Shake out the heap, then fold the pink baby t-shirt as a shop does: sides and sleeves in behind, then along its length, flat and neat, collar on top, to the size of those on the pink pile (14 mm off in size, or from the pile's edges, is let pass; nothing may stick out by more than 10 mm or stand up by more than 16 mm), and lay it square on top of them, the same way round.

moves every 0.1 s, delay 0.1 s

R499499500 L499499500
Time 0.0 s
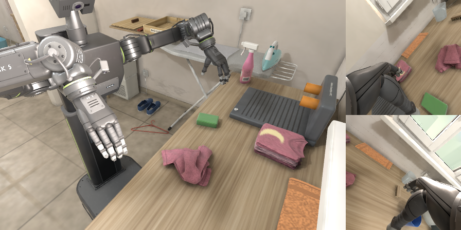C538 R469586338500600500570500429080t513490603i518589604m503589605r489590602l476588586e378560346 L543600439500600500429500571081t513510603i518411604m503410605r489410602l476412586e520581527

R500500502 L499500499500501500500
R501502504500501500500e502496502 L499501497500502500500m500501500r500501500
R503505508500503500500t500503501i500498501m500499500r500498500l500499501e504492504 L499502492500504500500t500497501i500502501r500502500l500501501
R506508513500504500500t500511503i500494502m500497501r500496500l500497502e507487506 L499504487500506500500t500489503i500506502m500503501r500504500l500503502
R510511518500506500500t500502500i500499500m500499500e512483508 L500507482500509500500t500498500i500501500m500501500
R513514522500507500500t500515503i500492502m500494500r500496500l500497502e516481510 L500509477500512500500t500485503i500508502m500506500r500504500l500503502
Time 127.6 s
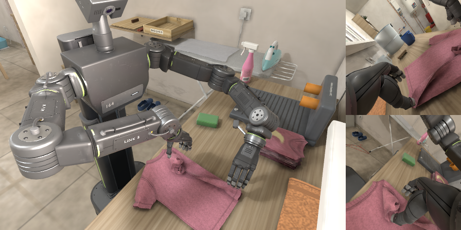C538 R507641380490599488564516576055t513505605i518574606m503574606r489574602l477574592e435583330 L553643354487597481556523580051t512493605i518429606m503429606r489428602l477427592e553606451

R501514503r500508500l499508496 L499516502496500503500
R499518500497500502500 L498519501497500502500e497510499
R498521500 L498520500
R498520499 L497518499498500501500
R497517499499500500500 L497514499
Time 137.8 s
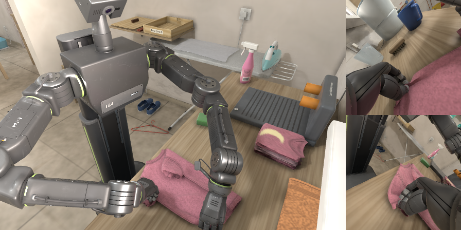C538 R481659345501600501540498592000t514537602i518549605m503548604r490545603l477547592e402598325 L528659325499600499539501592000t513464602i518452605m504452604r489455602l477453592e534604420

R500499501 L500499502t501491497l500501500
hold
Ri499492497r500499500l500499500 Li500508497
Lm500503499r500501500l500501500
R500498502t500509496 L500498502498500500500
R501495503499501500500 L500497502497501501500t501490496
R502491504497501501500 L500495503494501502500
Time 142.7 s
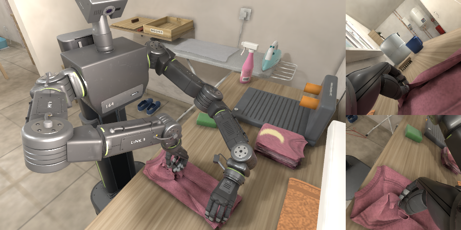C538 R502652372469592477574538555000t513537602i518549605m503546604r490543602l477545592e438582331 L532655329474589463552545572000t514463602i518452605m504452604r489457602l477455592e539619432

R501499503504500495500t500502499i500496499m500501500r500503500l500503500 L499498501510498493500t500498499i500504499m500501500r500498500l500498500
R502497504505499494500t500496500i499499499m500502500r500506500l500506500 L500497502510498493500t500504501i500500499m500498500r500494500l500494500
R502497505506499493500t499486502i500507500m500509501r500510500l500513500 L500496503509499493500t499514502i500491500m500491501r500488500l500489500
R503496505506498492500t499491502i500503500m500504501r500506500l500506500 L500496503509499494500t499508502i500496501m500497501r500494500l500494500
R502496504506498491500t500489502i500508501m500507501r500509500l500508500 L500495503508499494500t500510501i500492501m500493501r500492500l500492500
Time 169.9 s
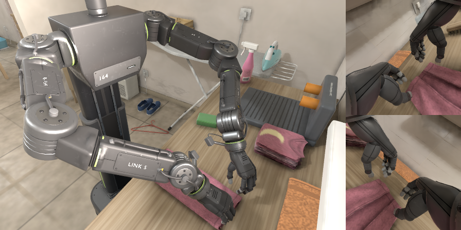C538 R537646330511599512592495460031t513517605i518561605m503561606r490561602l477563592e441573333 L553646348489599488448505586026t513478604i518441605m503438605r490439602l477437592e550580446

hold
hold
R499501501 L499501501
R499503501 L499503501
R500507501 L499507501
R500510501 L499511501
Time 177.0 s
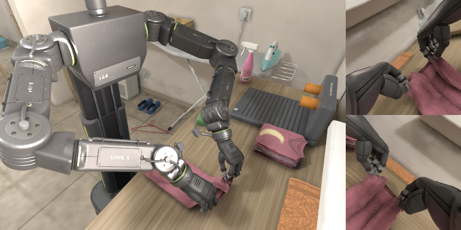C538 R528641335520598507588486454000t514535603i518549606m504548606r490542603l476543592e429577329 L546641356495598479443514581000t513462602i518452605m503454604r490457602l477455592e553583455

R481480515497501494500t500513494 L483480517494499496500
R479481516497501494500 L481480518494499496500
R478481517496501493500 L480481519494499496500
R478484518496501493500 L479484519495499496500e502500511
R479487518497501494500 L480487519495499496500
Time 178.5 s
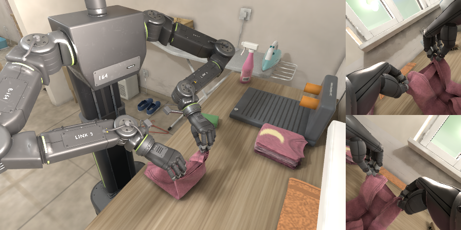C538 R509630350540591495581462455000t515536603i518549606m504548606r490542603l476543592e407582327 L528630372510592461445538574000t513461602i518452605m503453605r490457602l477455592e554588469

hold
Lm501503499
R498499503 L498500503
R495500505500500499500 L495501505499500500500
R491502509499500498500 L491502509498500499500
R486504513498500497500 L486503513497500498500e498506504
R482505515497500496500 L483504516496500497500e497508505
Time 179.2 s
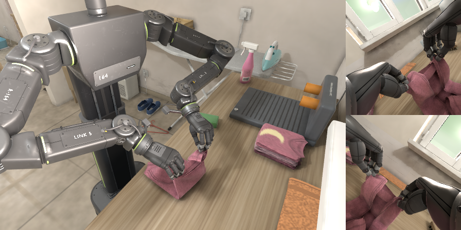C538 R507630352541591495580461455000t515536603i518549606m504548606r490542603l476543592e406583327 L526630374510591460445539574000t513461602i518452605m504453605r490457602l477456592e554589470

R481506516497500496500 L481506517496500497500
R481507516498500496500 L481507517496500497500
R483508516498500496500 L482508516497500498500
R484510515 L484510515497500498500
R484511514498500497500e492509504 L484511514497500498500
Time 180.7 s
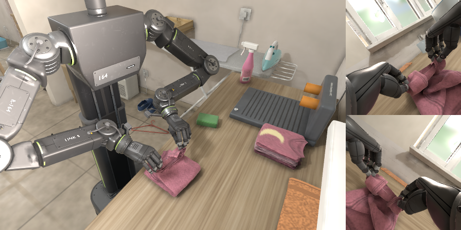C538 R491644366551585489575450458000t515536603i518549606m504548606r490542603l476543592e396596333 L510644388517586451448550569000t513461602i518452605m504453605r490457602l477456592e542609481

R495510505501499501500 L495510504e491510507
R496509504 L497509504501500501500e492508507
R496508503501500502500 L497509503e492508507
R497508502 L497508503502500501500e492507507
R498507502501500502500 L498506503e492507506
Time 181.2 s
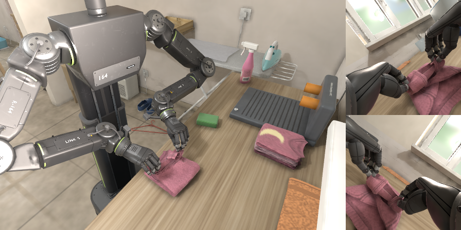C538 R489648368550586490576451458000t515536603i518549606m504548606r490542603l476543592e395597334 L508648389516586452448549570000t513461602i518452605m504453605r490457602l477456592e539612485

R498505502 L498505502501500501500e493506506
L499503502501500501500e495505504
R499501501 Le497503502
hold
L499500501
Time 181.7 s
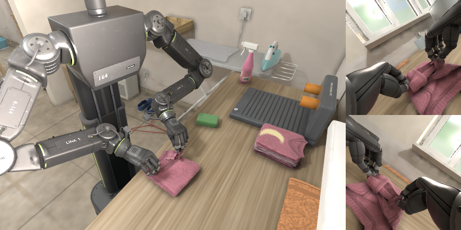C538 R488650368548587491577453457000t515536603i518549606m504548606r490542603l476543592e395598335 L508650390515587453447547571000t513461602i518452605m504453605r490457602l477456592e536615487

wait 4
L500500500
hold
hold
hold
R499499501501500501500 L498499501501500501500
R498499502502500503500t499508497i499491497m500496498r499502500l500502500 L498499502503500502500t501494497i499508497m500502499r500498500l500498500
R497498503503501505500t499497500i499499499m500502499r499508500l500506500 L497498503505500503500t500506501i499500499m500496500r500492500l500493500
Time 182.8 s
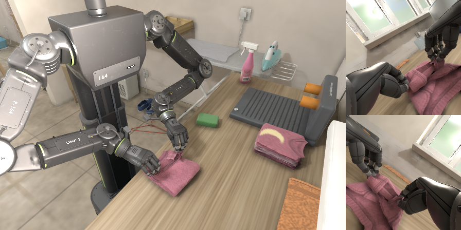C538 R489650368548587491577453457000t515536603i518549606m504548606r490542603l476543592e395598334 L508650390515587454447547571000t513461602i518452605m504453605r490457602l477456592e536615487

R496497504504501507500t498493501i499501499r500508500l500507500 L496497504507500505500t500509502i499499500m500497501r500493500
R495497505505500509500t498487502i500507500m500508500r501508499l500509500 L494496505508500506500t500516502i499492500m500491501r500490500l500492500
R495496506505500510500t499492501i500504500m500504500r500504500l500506500 L494496505509500507500t500510502i500495501m500497501r500496500
R495496505505500510500t500491501i500507500m500507500r500508500l500508500 L495496505509500506500t500510501i500492500m500494500r500493500l500492500
R497495504504499509500t500498500i500502500m500502500r500504500l501504500 L496495504508500505500t500502500i500498500m500499500r500497500l500496500
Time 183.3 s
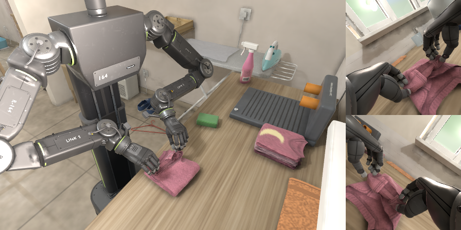C538 R487649370539592496581464454015t513525604i518553605m504554605r490551602l476553592e396596333 L506649391509592462444536575015t513474604i517447605m503446606r490447602l476447592e537614485

R498494503503498507500t500494500i500507500m500506500r500508500l501508500 L497494503506501504500t500506500i500494500m500493500r500493500l500492500
R498493502502497506500t500498500i500502500m500502500r500503500l500503500 L497493502505502502500t500501500i500499500m500499500r500498500l500498500
R498491502500496505500t500493500i500507500m500507500r500507500l500507500 L498491501505504501500t500506500i500494500m500494500r500494500l500494500
R499489502499495504500t500498500i500502500m500502500r500502500l500502500 L498490501504506499500t500501500i500499500m500499500r500499500l501499500
R499488502498494504500t500494500i500505500m500505500r500505500l500505500 L499488501504507498500t500506500i500494500m500494500r500494500l501494500
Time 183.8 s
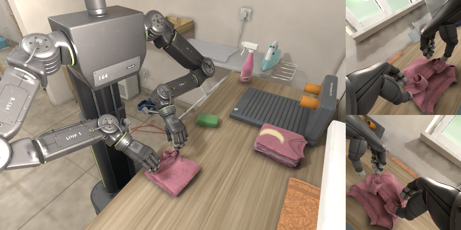C538 R486647371529596501586474455027t513519604i518560605m504560605r490560602l477561592e398592331 L505647392503596471444526579026t513480605i518441605m503442606r490441602l476439592e538613483

R500488502497493504500t500498500i500502500m500502500r500502500l500502500 L499488501504507498500t500502500i500499500m500499500r500499500l500499500
R500489502497493504500t500496500i500503500m500504500r500504500l500504500 L499489500504507498500t500505500i500495500m500495500r500496500l500495500
R500490501498493504500t500498500m500502500r500502500l500502500 L499490500505507498500t500501500i500499500m500499500r500499500l500499500e510488493
R500492501499494505500t500497500i500503500m500503500r500503500l500503500 L500491500505506499500t500504500i500496500m500496500r500496500l500496500
R501493500499494506500 L500492500506506500500t500502500i500499500m500499500r500498500l500499500
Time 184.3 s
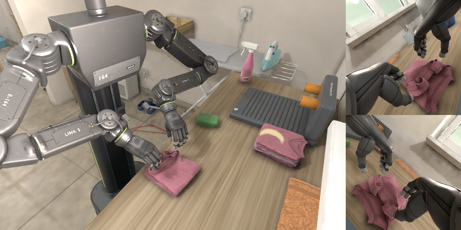C538 R485643371524597500591478464038t512514604i518564605m503565605r489565602l477567592e399588329 L504643393503597476453522585037t512485605i518436606m503436606r490436602l477434592e542610481

R502494500499495507500t500497500i500503500m500503500r500503500l500503500 L501494499507505500500t500504500i500496500m500496500r500496500l500496500
R503494500499495508500 L501494498508505500500t500502500i500499500m500498500r500499500l500498500
R503494499500495509500t500496500i500504500m500503500r500504500l500504500 L502495497509505501500t500505500i500496500m500495500r500496500l500495500
R503494499500495509500t500498500i500502500r500502500l500502500 L501495497509505501500t500502500i500498500m500498500r500498500l500498500
R504495499500495509500t500495500i500504500m500504500r500504500l501502500 L501495496509505501500t500505500i500495500m500495500r500495500l501498500e511485482
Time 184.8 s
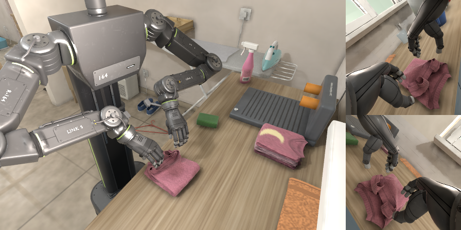C538 R486640371514599500595487472045t512510604i518568605m503569605r489569602l477571592e402583328 L505640392501599486459513590044t512489605i518433606m503432606r490432602l477429592e545606477

R504495500500496509500t500498500i500502500m500502500r500502500l500501500e518484495 L501495497509504501500t500502500i500498500m500498500r500498500l500499500e513479480
R504496500500496509500t500495500i500504500m500504500r500504500l500504499e518484496 L502495497509504501500t500505500i500495500m500496500r500495500l500496499e513478481
R504496499500496509500t500498500i500502500m500502500r500502500l500502499e516485497 L503496497509504502500t500503500i500497500r500497500l500499500e510481484
R504496499500497508500t500496500i500504500m500504500r500504500l500504499 L502496497508503502500t500504500i500496500m500496500r500496500l500496499e507485486
R503496500500497507500l500502500 L501497498507503501500i500497500r500497500e505488488
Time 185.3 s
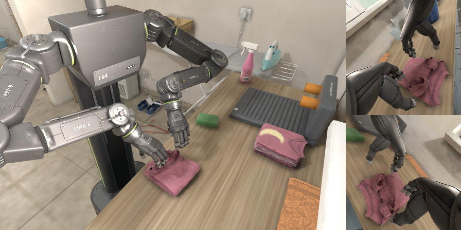C538 R488639370501600501597499478055t512505605i518573605m503573605r489574602l477575591e409577326 L506639391499600499465501594056t512495605i518426606m503427606r490426602l477425591e549599470

R502497500500498505500l500502499 L500497498505502501500t501502500
Ri500501500m500501500 L500498499e504489492
R500499500500499502500l500501500 L500499500502501500500l500499500
Lt500501500
hold
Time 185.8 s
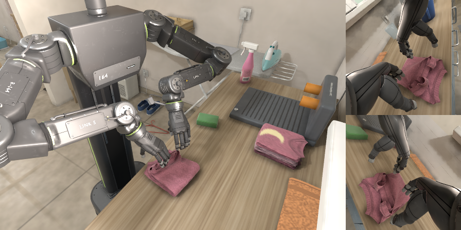C538 R488638370494600501598506481060t512503605i518576605m503576605r489576602l477578590e412575325 L506638390498600506468494594061t513497605i518424606m503424606r490423602l477422591e551594466

L500499501500500500500
hold
hold
R500501501 L499502501
R500504501500500501500 L499504500501500500500e501496496
R500509501 L499509500502500501500e502494496
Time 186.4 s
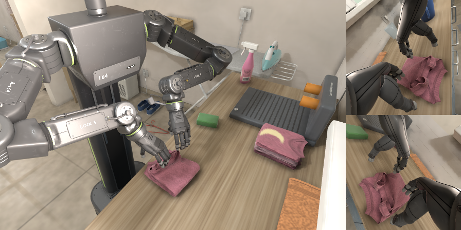C538 R488638370493600501598507481061t512503605i518576605m503576605r489576602l477578591e412574325 L506638390498600507468493595061t513498605i518424606m503424606r490423602l477422591e551594466

R500512501501500502500 L500512500502500501500e502493495
R500515500501500503500 L500515500503500501500e502493494
R501517500501500503500 L501516500503500501500e502492492
R501517500500500503500 L500517500503500501500e501495493
R500516500500500503500 L500516500
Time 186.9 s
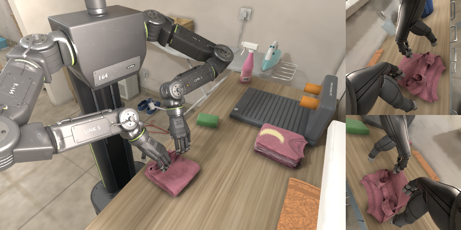C538 R489644369490599502598511481061t512503605i518576605m503576605r489576602l477578591e414576326 L507644390497599510468489594061t513498605i518424606m503424606r490423602l477422591e552591464

R500513500 L500513500502500501500
R500509501500500502500 L500509500
R498505502 L498505501
R496502504 L496502503
R494500506 L494500506e500499498
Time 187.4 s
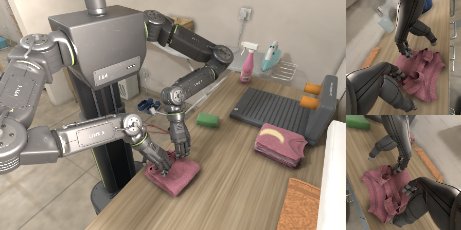C538 R489648369487599502597514481061t512503605i518576605m503576605r489576602l477578591e416579327 L506648390496599513468486594061t513498605i518424606m503424606r490423602l477422591e551592463

R491500508 L491499508e501496497
R489500510 L489499510e501495496
R488499511 L488500511e501495496
R488499512 L488500512e501494495
R488500511 L488500511e501495495
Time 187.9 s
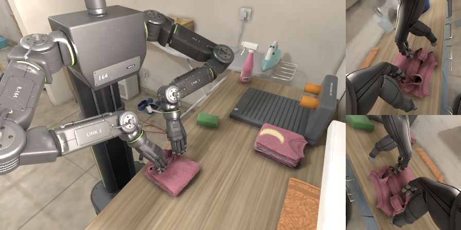C538 R485648373487599502597514481061t512503605i518576605m503576605r489576602l477578591e414580327 L503649393496599513468487594061t513498605i518424606m503424606r490423602l477422591e552591462

R489500510 L489500510e501495494
R490501509 L490500509e501495494
R491501508 L491501508e501495494
R491502507 L491502508e500495494
R491503507 L491503508e500496494
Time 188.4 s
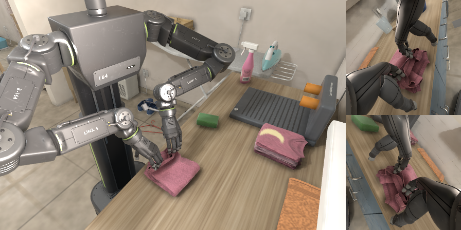C538 R481649376487599502597514481061t512503605i518576605m503576605r489576602l477578591e413581327 L499649396496599512468487594061t513498605i518424606m503424606r490423602l477422591e552589460

R490503507 L491503508e500496493
R490504507 L492503508e500495493
R491503507 L492503508e500495493
R492503507 L492503508e499496493
R492503508 L492503507e499496492
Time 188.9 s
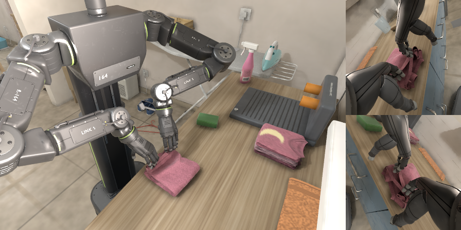C538 R477650379487599502597514481061t512503605i518576605m503576605r489576602l477578591e411583328 L495650399496599512468487594061t513498605i518424606m503424606r490423602l477422591e552587457

R492503507 L492503507e499497492
R491503507 L492503507e499497492
R492503507 L492503508e499496492
R492503507 L492503508e498497492
R492503507 L492503508
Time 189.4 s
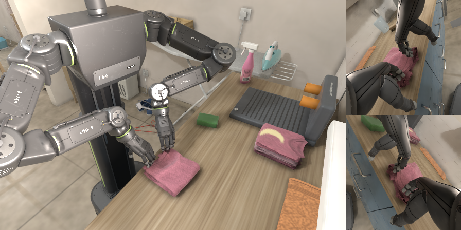C538 R474652381487599502597514481061t512503605i518576605m503576605r489576602l477578591e410585328 L492652402496599513468487594061t513498605i518424606m503424606r490423602l477422591e552586454

R492502507 L492502507501500500500
R492501508 L492501507
R492500508500500501500 L492500507
R492500508 L492500507501500501500e498499495
R493500506501500502500 L493500506e499495492
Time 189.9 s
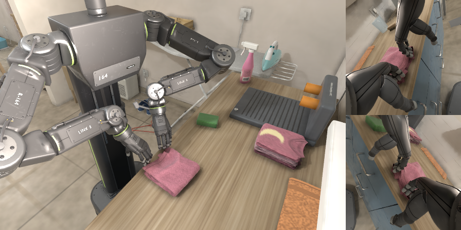C538 R471652384486599502597514481061t512503605i518576605m503576605r489576602l477578591e409587329 L489653405496599513468486594061t513498605i518424606m503424606r490423602l477422591e551587452

R496498504 L496498504501501501500e500490491
R498495501500499501500 L499495503501501500500e502487492
R500490499500498500500 L501490501501502500500
R500487498 L503487501
R501485498500498500500 L503485500500502500500e505482499
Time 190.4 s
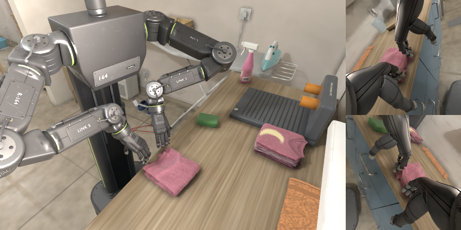C538 R470651385485599503597515482061t512503605i518576605m503576605r489576602l477578591e409587328 L488651406495599515470485594061t513498605i518424606m503424606r490423602l477422591e551583449

R502484497500498500500 L504484500500502500500e505478498
R503484496 L506484498e504476497
R506484493500499499500 L508484496499501499500e505476499
R509484491500500498500 L511484493e505477502
R511484488499500497500 L513484491498500499500e505481506
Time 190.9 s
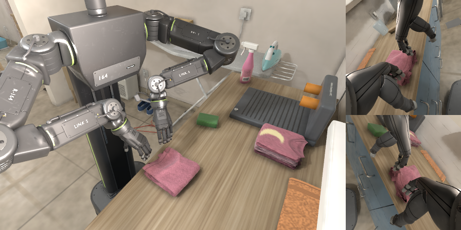C538 R471644382485599503598515484061t512503605i518576605m503576605r489576602l477578591e409582327 L491645405496599514472485595061t513498605i518424606m503424606r490423602l477422591e553575449

R513484487499500497500 L515484489497500499500e506482509
R514484486499500497500 L516484488496500499500e506483511
R514485486499500497500 L516485489496500499500
R513487487499500497500 L515487489
R510490490500500497500 L512490492497500499500
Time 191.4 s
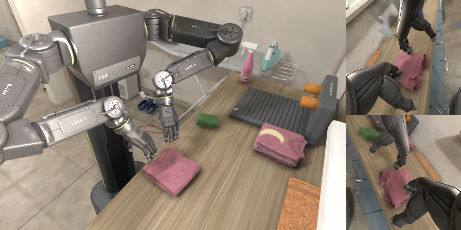C538 R477638377489599502598511484061t512503605i518576605m503576605r489576602l477578591e408576326 L497638400497599510471489595061t513498605i518424606m503424606r490423602l477422591e555567452

R507493493 L509493494
R503496496
R501498498 L502498499
hold
hold
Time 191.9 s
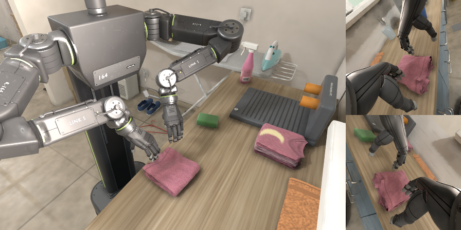C538 R480636374491600502598509484061t512503605i518576605m503576605r489576602l477578591e407574325 L501636398498600508471491595061t513498605i518424606m503424606r490423602l477422591e556565454

hold
R503500501499501499500t501501500i500499500m500499500r500499500l500499500 L501499500t500499500
R507501500t501502500i500497500m500497500r500497500l500498501 L504498499500499501500t500493500i500503500m500502499r500502500l500501500
R514502499499503499500t500503500i500498500m500499500r500496500l500497501 L509497496499498501500t499500500i500499500m500500499
R521504497499504498500t500508500i500496500m500498500r500494500l500494501e520502501 L514495494499498501500t500495500i500503500m500502500r500503500l500502501
R527505496499505497500t500504500i500496500m500495500r500496500l500494500 L519494492499497501500t500500499i500501500
R531506495499506497500t500504500i500495500m500492500r500495500l500495500 L523493491499497502500t500499500i500500499m500501500r500504500l500501500
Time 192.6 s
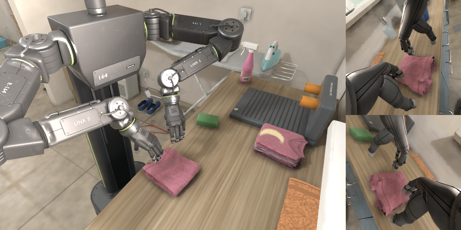C538 R484637373493600501598508481055t513506605i518573605m503574605r489572602l477574592e410575326 L503635396497600508470492595058t512495605i518424606m503425605r490425602l477426592e556564456

R533507495499507497500t500504500i500495500m500495500r500495500l500496500 L524493489498496502500t500492500i500504500m500504500r500503500e504490515
R534508495499507496500i500495500m500495500r500495500l500495500 L525492488498496502500t500497500m500505500r500504500l500503500e503489513
R532509495499507496500t500504500i500495500m500495500r500495500l500495500 L525493488498496502500i500502500m500501500
R529510495499506496500t500504500i500495500m500495500r500495500l500495500 L524493487498496502500t500494500i500504500m500502500r500503500l500503500
R523510497499505497500t500504500i500495500m500495500r500495500 L521495488498496502500t500499500m500503500
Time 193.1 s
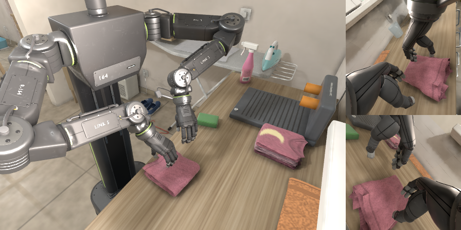C538 R497640371497600500596503473040t513513605i518566605m503565605r489565602l477565592e421578327 L513633391493600506466492594048t513490605i518429606m503430605r490430602l477429592e558560462

R517510498499504497500t500504500i500496500m500496500r500497500 L518496488499496502500t500496500m500502500r500502500l500502500
R510512500t500501500i500499500m500499500 L515498489499496501500t500501500i500502500m500502500
R505514501500503498500t500507499i500497500m500498500 L512498489499497501500t500497500i500502500r500502500l500501500
R502517501t500502500i500499500m500499500 L510499490499497501500t500491499i500505500m500503500
R501519501500502499500t500505499i500497499m500498499 L509499491t500499500i500501500m500501500r500502500l500502500
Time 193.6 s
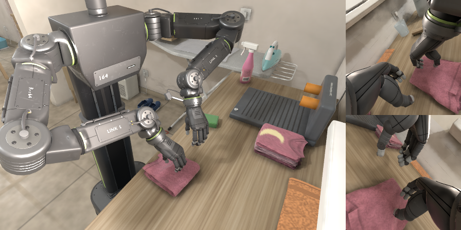C538 R505645370500600500594500467030t513518604i518560605m503560605r489560602l477562592e426583330 L521631386490599504461493592041t513487605i518433605m503432605r490433602l477432592e558559464

R500521501499502499500t500499500i500501500m500501500e504511505 L508500491499498501500t500496499i500504499m500503499
R500521501i500501500m500501500 L508500492499498501500t500504500i500501500m500502500r500502500
R500520501499501499500 L507500492499497501500m500502500
R500518501500501499500 L507499493t500502500m500502500l500501500e499496495
R500515501 L506499493499497501500r500501500e499496495
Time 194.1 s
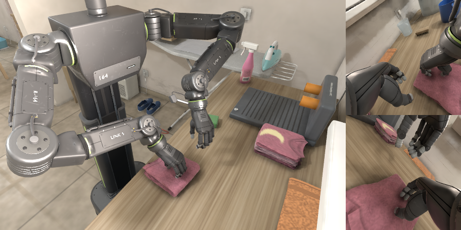C538 R505653370501600499594499465028t513519604i518560605m503560605r489560602l477562592e427588332 L524631382489599502458493590035t513484604i518437605m503435605r490435602l477433592e558560463

R499510501 L506499493499497501500i500501500r500501500e499497495
R499506501 L506501493499497501500t500496500i500503500l500501500e500503498
R499504501m500500501 L506502494499497502500t500500501i500501500m500499501r500501500e500505499
L505503494499497502500m500501501l500501500e500504498
Rt500499501 L504503495499497503500t500501500m500501500
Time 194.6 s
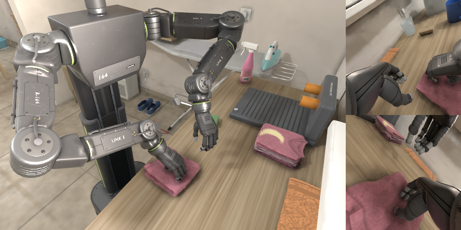C538 R506657370502600499593498464027t512520604i518559605m503559604r489560602l477562592e427590333 L527632379487599501455493589032t513483604i518438605m503437605r490436602l477435592e558559462

hold
Ri500501501m500502502 L501501499
hold
Rt501499500
hold
Rm500502501
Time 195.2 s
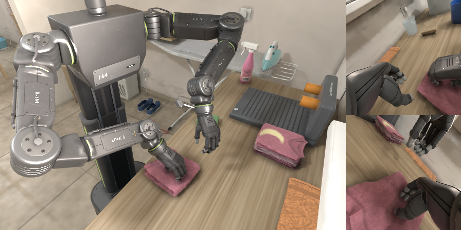C538 R506657370502600499593498464027t512519605i517559606m503559605r489560602l477562592e427590333 L528633378484599500452493588033t513483604i518438605m503438605r490437602l477435592e558560461

R499501500t501498500i500502500m500503501 L500500500
R499498499501501501500 L499501499500499500500
R499492496502501501500t501498500i501503500m500504501r500501500 L499503498
R499485493503501501500t501498500 L498505497499499500500
R499478490504501501500t501497500i500503500m500504501r500502500l500501500 L498506495499499500500
R498473489505502501500t500499500i500501500m500502500r500501500 L497507494499498500500
